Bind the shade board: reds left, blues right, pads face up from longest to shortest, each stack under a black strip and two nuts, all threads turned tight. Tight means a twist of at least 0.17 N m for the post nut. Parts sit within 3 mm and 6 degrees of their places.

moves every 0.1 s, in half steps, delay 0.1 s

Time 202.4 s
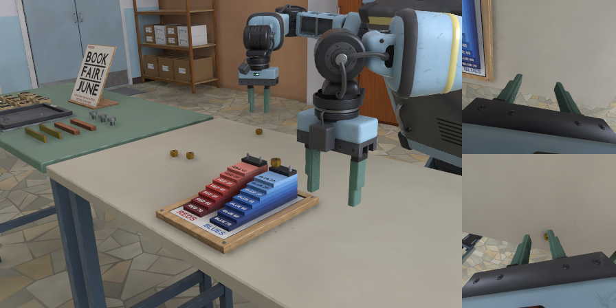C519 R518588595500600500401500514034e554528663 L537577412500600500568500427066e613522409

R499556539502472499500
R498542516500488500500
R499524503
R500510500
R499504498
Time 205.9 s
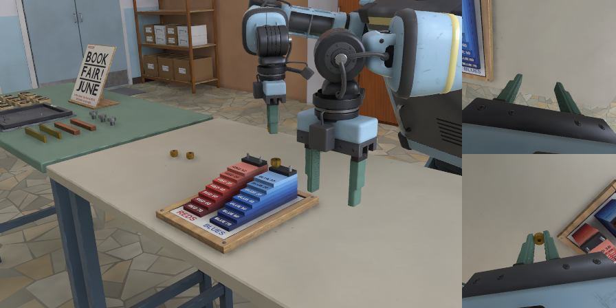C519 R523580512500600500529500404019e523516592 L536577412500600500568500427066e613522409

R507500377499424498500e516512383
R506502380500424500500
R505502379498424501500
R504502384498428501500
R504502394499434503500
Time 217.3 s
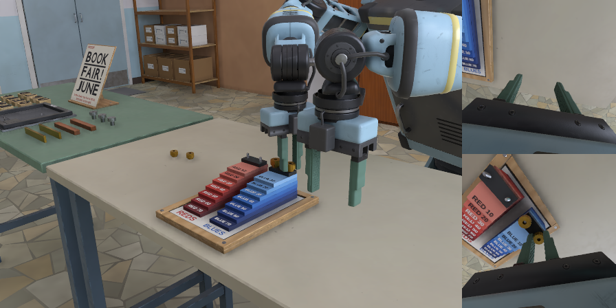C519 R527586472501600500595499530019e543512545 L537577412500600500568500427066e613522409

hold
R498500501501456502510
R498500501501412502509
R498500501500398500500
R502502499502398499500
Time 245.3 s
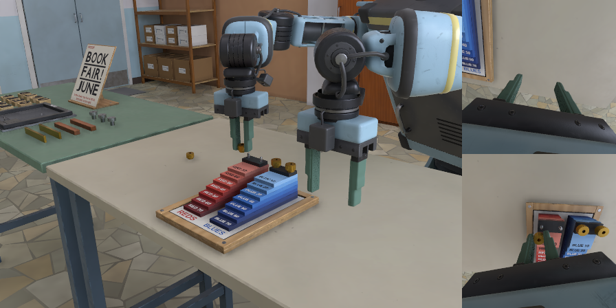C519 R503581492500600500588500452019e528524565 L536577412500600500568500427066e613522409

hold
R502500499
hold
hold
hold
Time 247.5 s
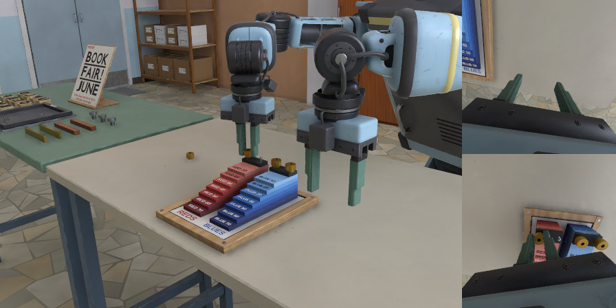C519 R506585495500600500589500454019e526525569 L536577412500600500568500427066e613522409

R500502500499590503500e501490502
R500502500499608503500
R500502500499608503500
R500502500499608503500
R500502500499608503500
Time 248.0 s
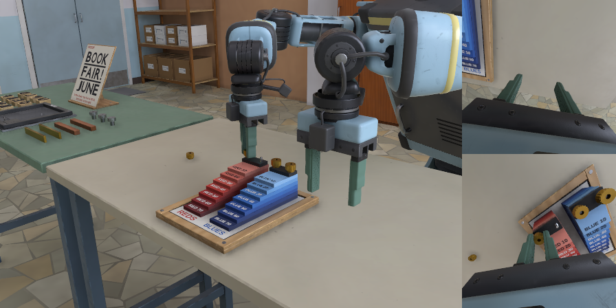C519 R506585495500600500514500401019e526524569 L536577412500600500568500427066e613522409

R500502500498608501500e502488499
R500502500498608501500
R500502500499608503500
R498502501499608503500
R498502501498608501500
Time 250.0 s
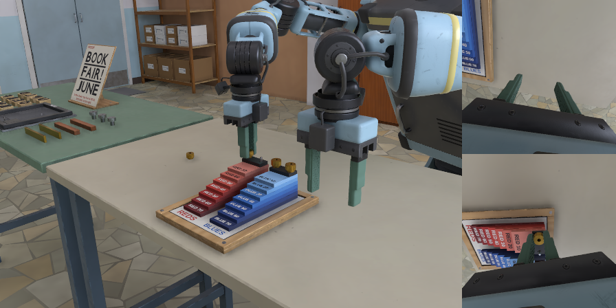C519 R506585495500600500581500559019e530511566 L536577412500600500568500427066e613522409

R498500501501608502500
R498500501501600502500
R498500501499562503500
R498500501501522502500
hold
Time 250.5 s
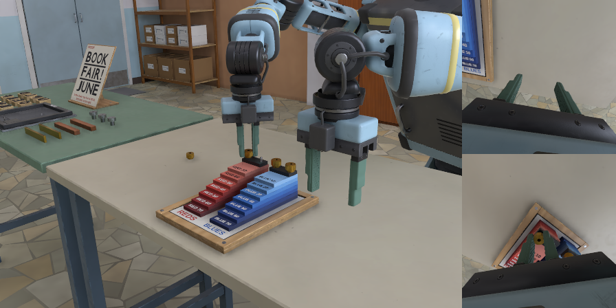C519 R506585495500600500600500504019e532509564 L536577412500600500568500427066e613523409

hold
R498500501500456500510
R498500501500412500509
R500502500500398500500
R500502500502398499500
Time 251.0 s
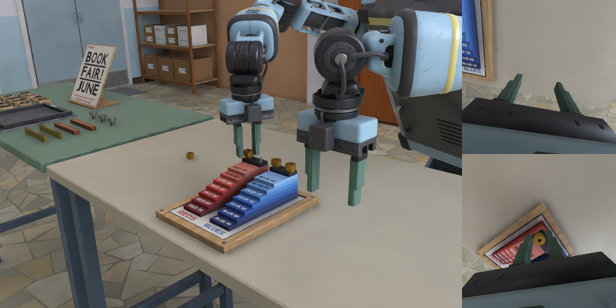C519 R506586496500600500579500561028e530511566 L536577412500600500568500427066e613523409

R501500497502398499500
R501500497500396500500
R500500500500396500500
R500500500502398499500e499506498
R500500500502398499500
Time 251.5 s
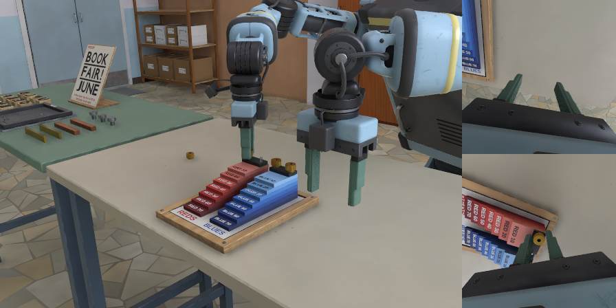C519 R506585495500600500503500600028e529515567 L536577412500600500568500427066e613522409

R500500500500396500500
R500502500499396498500
R500500500501398497500
R502500499502398499500
R501500497500398500500
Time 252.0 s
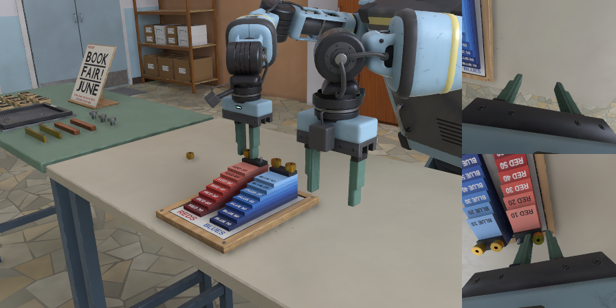C519 R506585495500600500419500558028e528518568 L536577412500600500568500427066e613522409

R502502499500396500500
R500500500502396499500
R500500500502396499500
R500500500501398497500
R501502502501396497500e499502503
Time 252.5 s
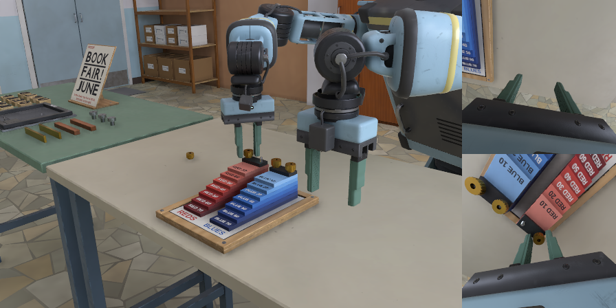C519 R506585495500600500407500464028e527521568 L536577412500600500568500427066e613522409

R500500500500396500500
R500498500500396500500
R500500500502398499500
R500500500501398497500
R500502500501404497500
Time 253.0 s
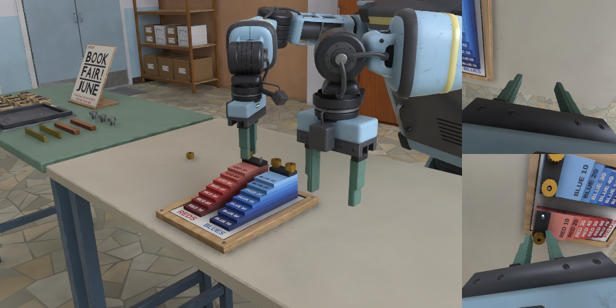C519 R506585495500600500477500403028e527523569 L536577412500600500568500427066e613522409

R498502501500440500500
R500500500500486500473
R500498500500542500500
R502500499498588501500
R500500500499606503500e502488499
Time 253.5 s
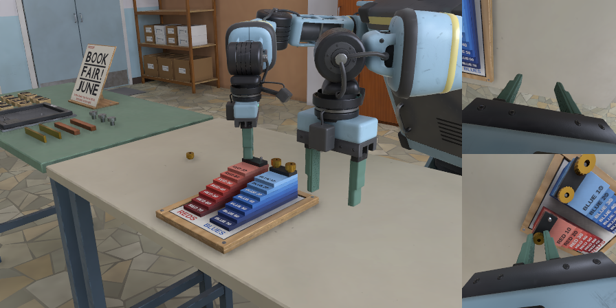C519 R506586495500600500470500405019e526523569 L536577412500600500568500427066e613522409

R500500500501608502500
R500500500500610500500
R500500500498610501500
R500500500498610501500e502488499
R500500500499610503500
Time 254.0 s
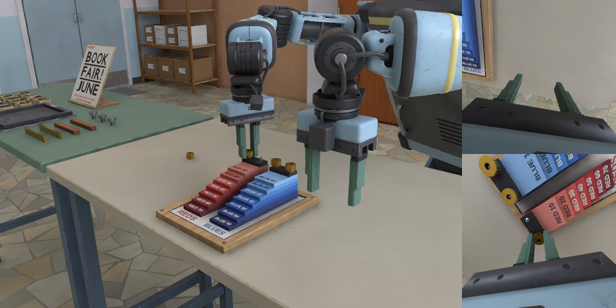C519 R506586495500600500403500478019e527521568 L536577412500600500568500427066e613522409

R500500500499610503500
R500500500499608503500
R500500500499608503500
R500500500501610502500e507480493
R500500500501610502500
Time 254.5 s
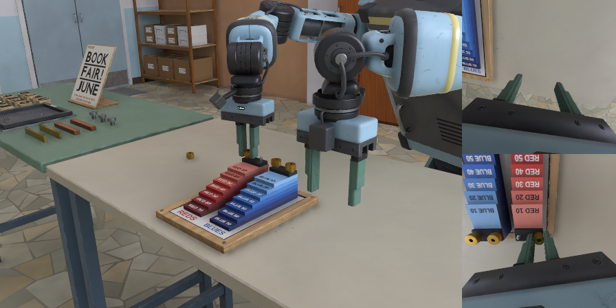C519 R506586495500600500432500573019e528517567 L536577412500600500568500427066e613522409

R500500500499608503500
R500500500499610503500
R500500500500610500500
R500500500500610500500
R500500500499610503500
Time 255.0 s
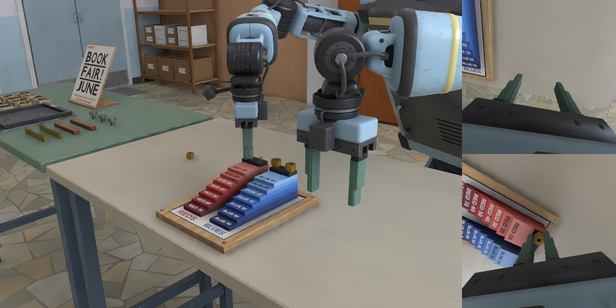C519 R506586495500600500529500596019e529514566 L536577412500600500568500427066e613522409

R500498500499608503500
R500498500498610501500e507480493
R500498500498610501500
R500498500499602503500
R500498500501564502500
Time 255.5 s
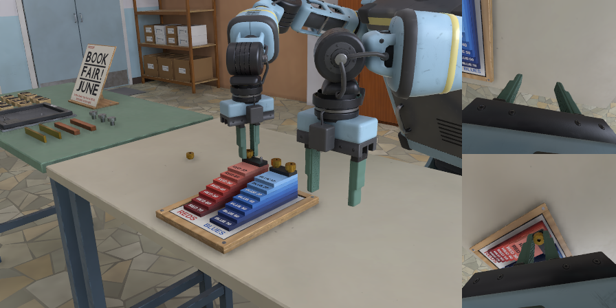C519 R506586495500600500598500520019e531510565 L536577412500600500568500427066e613522409

hold
hold
R500498500500500500500
R500498500500494500510
R500498500500456500508
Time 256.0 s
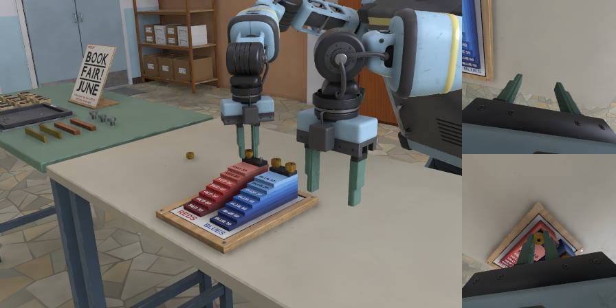C519 R506585495500600500597500523028e531510564 L536577412500600500568500427066e613522409

R500500500500416500500
R500502500502400499500
R498500501502396499500
R500502500500396500500
R500502500500396500500
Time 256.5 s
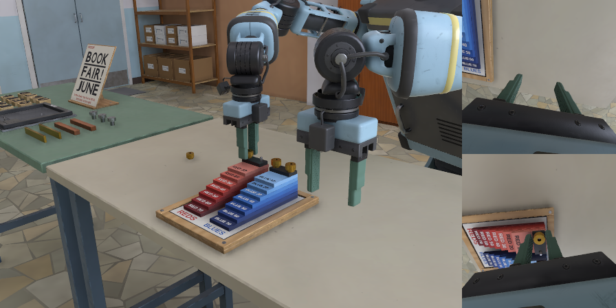C519 R506586495500600500547500588027e529514566 L536577412500600500568500427066e613522409

R500500500502394499500
R500500500501396497500
R500500500501398497500e498508504
R500500500502396499500
R500500500500396500500
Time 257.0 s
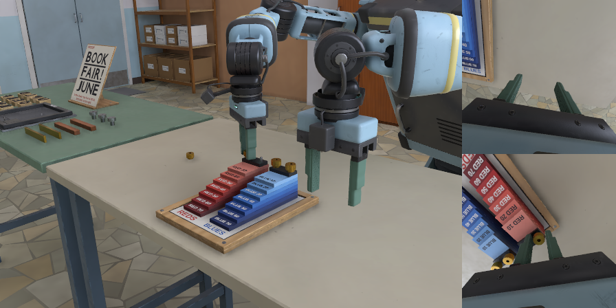C519 R506585495500600500452500587027e528517567 L536576412500600500568500427066e613522409

R500502500500396500500
R500500500500396500500
R502500499502396499500
R500498500501396497500
R500500500501396497500
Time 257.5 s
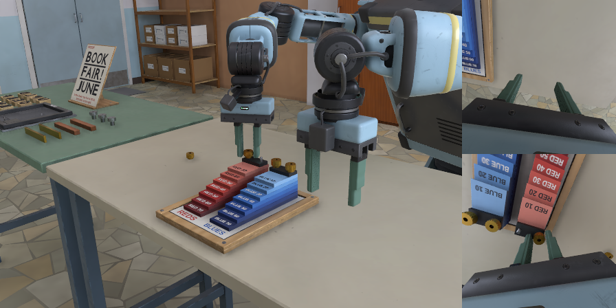C519 R506585495500600500400500498027e527520568 L536577412500600500568500427066e613522409

R500500500502396499500
R500500500500396500500e498502501
R500500500500396500500
R500500500502394499500
R500498500501396497500
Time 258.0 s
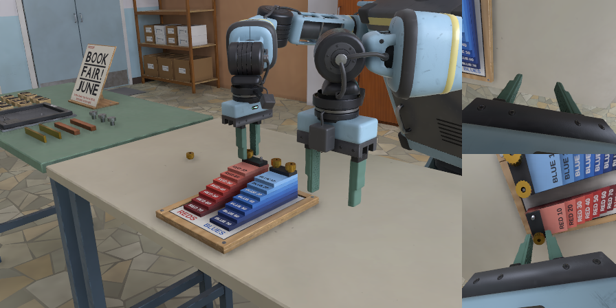C519 R506585495500600500447500415027e527522568 L536576412500600500568500427066e613522409

R500500500501396497500
R500500500500396500500
R500500500500404500500
R500500500502440499500
R500502500502486499474
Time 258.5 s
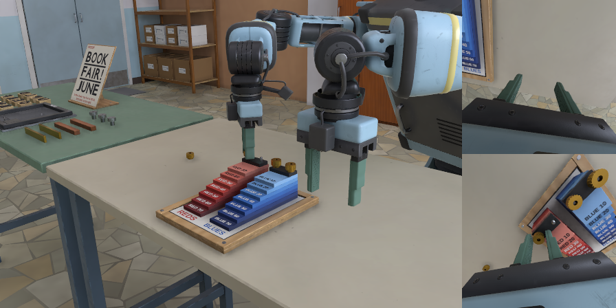C519 R506585495500600500519500402027e526524569 L536577412500600500568500427066e613522409

R500500500500544500500e502492499
R500500500498588501500
R500500500499606503500
R500500500499610503500
R500500500498610501500
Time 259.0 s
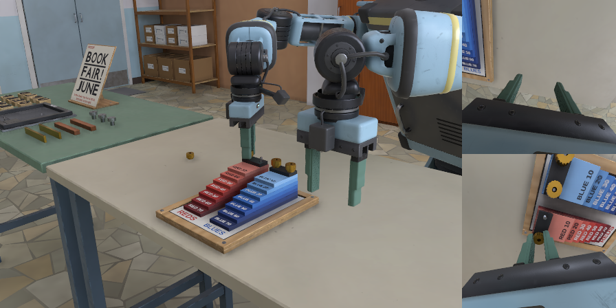C519 R506585495500600500448500415019e527523569 L536577412500600500568500427066e613522409

R500500500498610501500e502488499
R500500500499610503500
R500500500499610503500
R500500500499610503500
R500500500499608503500
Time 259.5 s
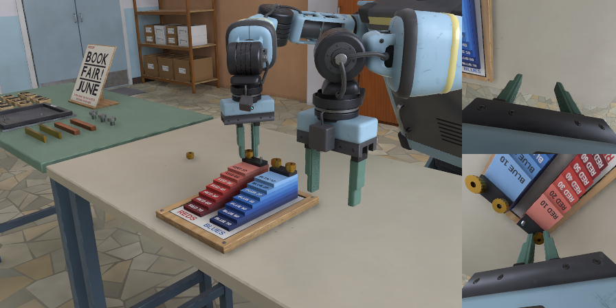C519 R506586495500600500400500502019e527521568 L536577412500600500568500427066e613522409

R500500500499610503500e504482499
R500500500499610503500
R500500500499610503500
R500500500499610503500
R500500500499610503500
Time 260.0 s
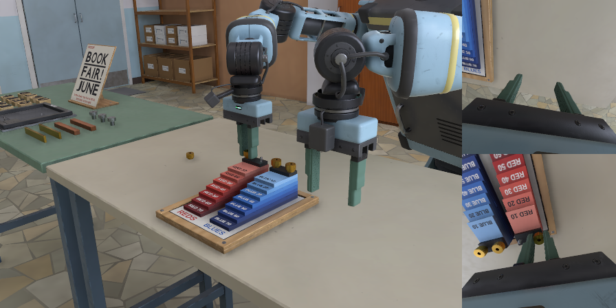C519 R506586495500600500451500587019e528517567 L536577412500600500568500427066e613522409

R500500500501610502500
R500500500501610502500e508482490
R500500500499610503500
R500500500499610503500
R500500500501610502500
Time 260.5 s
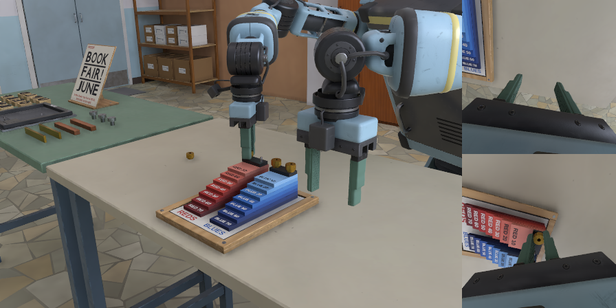C519 R506586495500600500560500580019e529513566 L536577412500600500568500427066e613522409

R500500500501610502500
R500500500499602503500
R500498500498564501500
hold
hold
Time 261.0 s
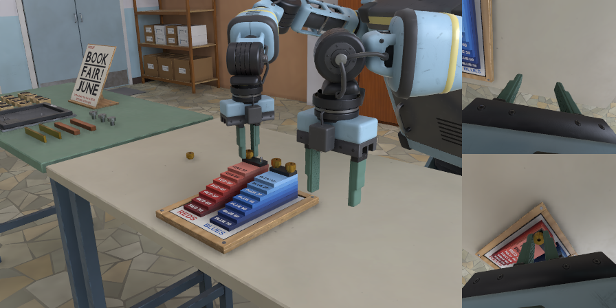C519 R506586495500600500595500533019e530511565 L536577412500600500568500427066e613522409

R500498500500500500500
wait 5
R498498501
hold
hold
R500496500500456500510
R500496500500414500509
R500498500502398499500
R500502500502398499500e498508504
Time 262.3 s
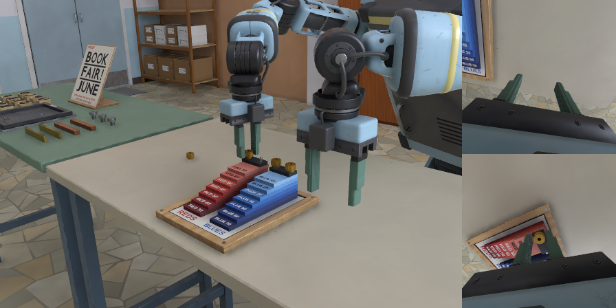C519 R506585495500600500566500575028e529513566 L536577412500600500568500427066e613522409

R502502499500396500500
R500500500500396500500
R500498500502398499500
R501500502502404499500
R500500500499440498500
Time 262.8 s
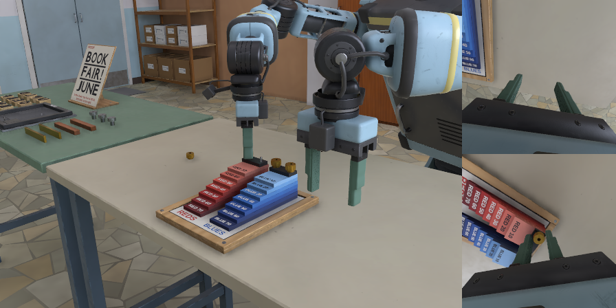C519 R506585495500600500485500599028e528516567 L536577412500600500568500427066e613522409

R500502500500486500473
R500502500500538500500
R500500500500576500500
R500500500500592500500
R500500500500596500500e508480494
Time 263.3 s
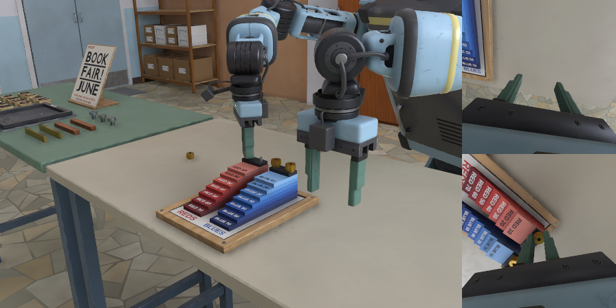C519 R506585495500600500505500600019e529515567 L536577412500600500568500427066e613522409

R500500500501596502500
R500500500501596502500
R500500500498596501500
R500500500498596501500
R500500500499596503500
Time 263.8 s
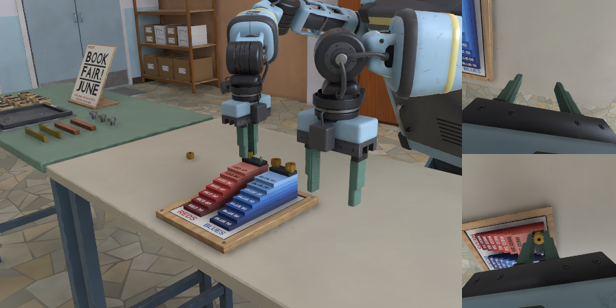C519 R506585495500600500587500550019e530511565 L536577412500600500568500427066e613522409

R500500500499590503500
R500500500501556502500
hold
hold
hold
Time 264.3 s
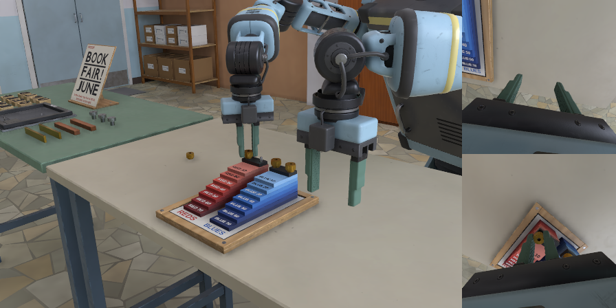C519 R506585495500600500600500509019e531510564 L536577412500600500568500427066e613522409

hold
hold
hold
R500502500
hold
hold
R500502500500500500510
R500502500500500500508
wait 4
R499490498
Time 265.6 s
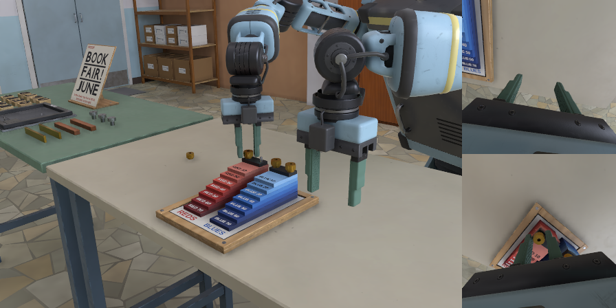C519 R506586495500600500600500509027e531510564 L536577412500600500568500427066e613522409

R499476498
R498472501500498500500
R497480507500494500500
R488488515500480500500
R478496529500458500500
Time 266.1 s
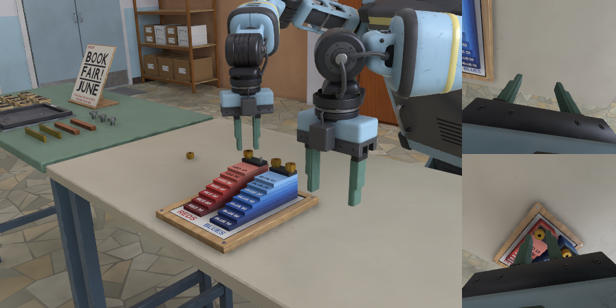C519 R505580497500600500599500516027e531507566 L536577412500600500568500427066e613522409

R470500542500438500506
R465500552500424500500
R460500558502414499500
R458502559502410499500
R458502559502410499500
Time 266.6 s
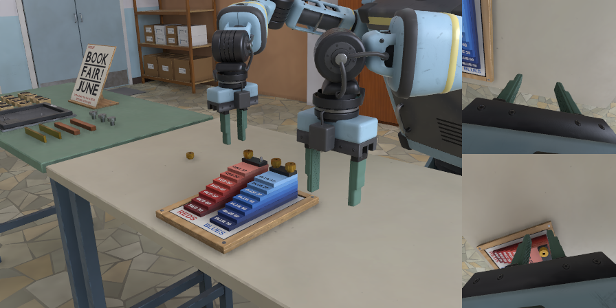C519 R496580509500600500569500572033e526510579 L536577412500600500568500427066e613522409

R458500559501412497500
R458502559501412497500
R458504559500410500500
R458506559500408500500e495510542
R458506559502410499500e497512538
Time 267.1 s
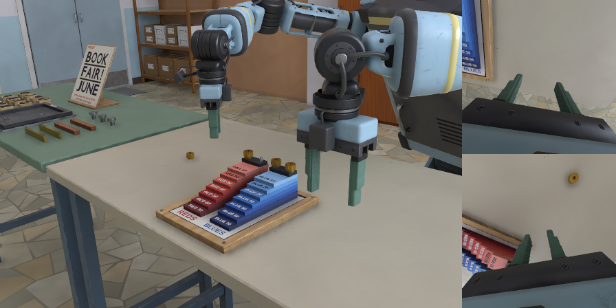C519 R483581527500600500483500599033e523514592 L536577412500600500568500427066e613522409

R460510558502410499500e495516532
R460516558502410499500
R458520559499410498500
R459530561499410498500
R460538556500418500500
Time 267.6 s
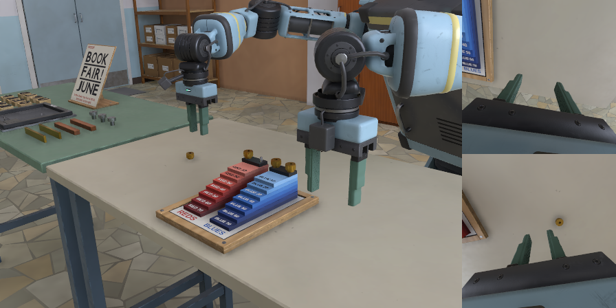C519 R472586544500600500414500552033e522521601 L536577412500600500568500427066e613522409

R470550544502432499500
R480550531502452499500
R488542515500476500500
R496528505498492501500
R500516500
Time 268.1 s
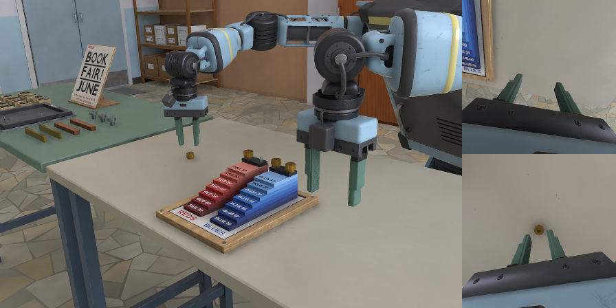C519 R466597551500600500401500517033e521528602 L536577412500600500568500427066e613522409

hold
hold
R502500499
hold
hold
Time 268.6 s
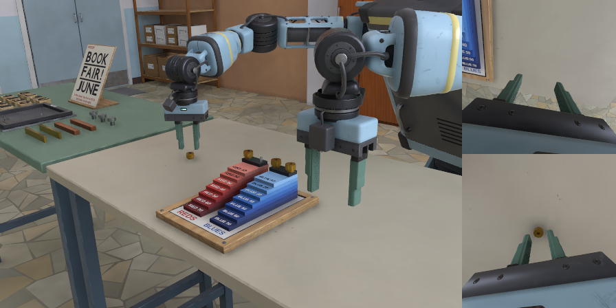C519 R467598551500600500401500517033e521528603 L536577412500600500568500427066e613522409

R500510500
R502522499
R502528499
R502526499
R500518500
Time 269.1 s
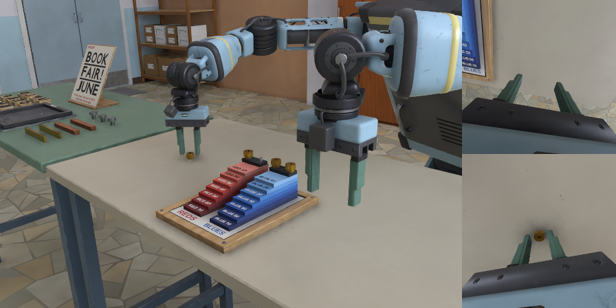C519 R467604550500600500401500517033e521531602 L536577412500600500568500427066e613522409

R500512500501500502467
hold
hold
hold
R500498500
R500484500
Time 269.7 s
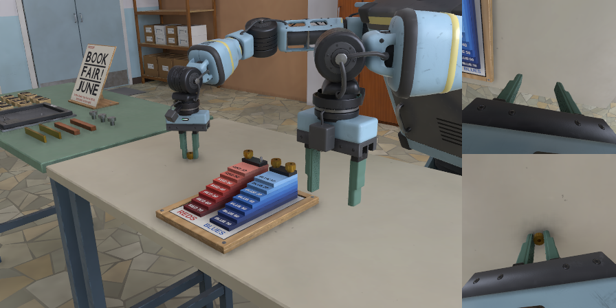C519 R467605550499600500401499517020e521532602 L536577412500600500568500427066e613522409

R502466499500496500500
R507440488499484498500
R517420474501470497500e502454492
R529422454502446499500
R541436439502424499500
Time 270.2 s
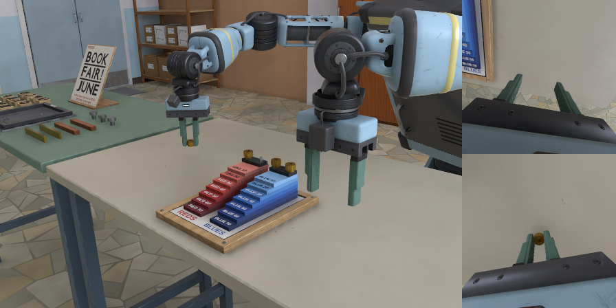C519 R471589545500600500400500492020e522523601 L536577412500600500568500427066e613522409

R545456431501416497500
R545470431499412498500
R545480431499412498500
R545488431500414500500
R546494428500412500500
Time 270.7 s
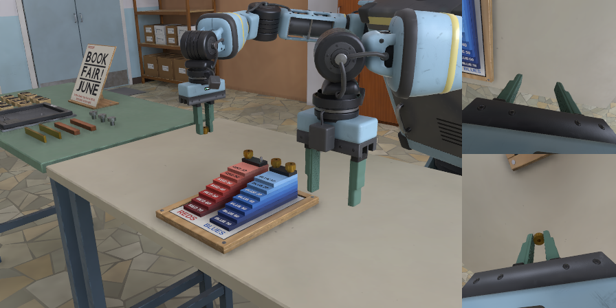C519 R483581526499600500438500421020e522520592 L536577412500600500568500427066e613522409

R548496427501412497500e505500451
R547500430501412497500e507498450
R547500430500412500500
R547500430500412500500
R545500431499412498500
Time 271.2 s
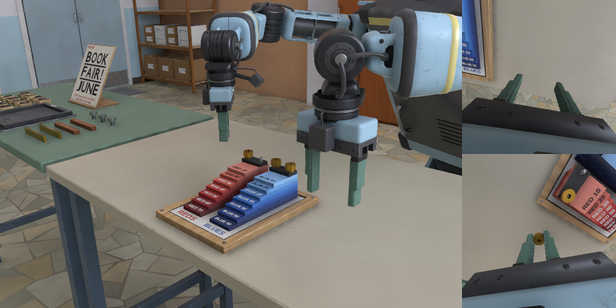C519 R495580508499600500510500400020e524520578 L536577412500600500568500427066e613522409

R545502431501414497500
R545500431500414500500
R543500435500418500500
R540502442500426500500
R529502457500444500500
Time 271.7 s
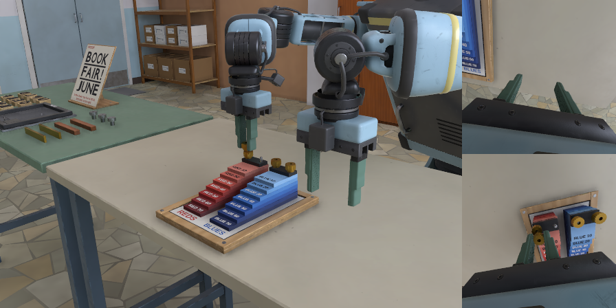C519 R507580490500600500578500438020e529523563 L536577412500600500568500427066e613522409

R517502472500462500500
R510502486500480500500
R506502494500492500500
hold
hold
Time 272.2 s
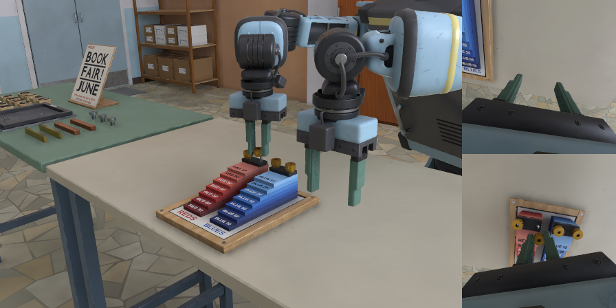C519 R511581485500600500591500459020e531524559 L536577412500600500568500427066e613522409

R500498500500500500500
hold
hold
R500500500
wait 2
R503502508
R507504514
R507506517
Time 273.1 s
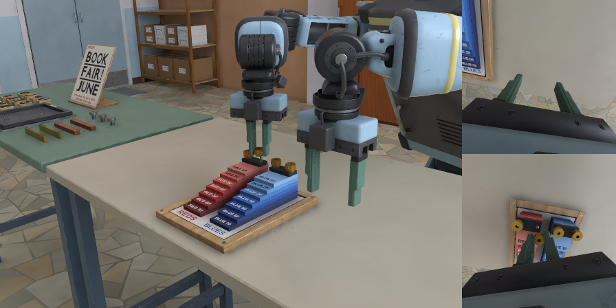C519 R512581486500600500591501459020e530524561 L536577412500600500568500427066e613522409

R504506514
R504504509
R502504503
R501504502
R500506500
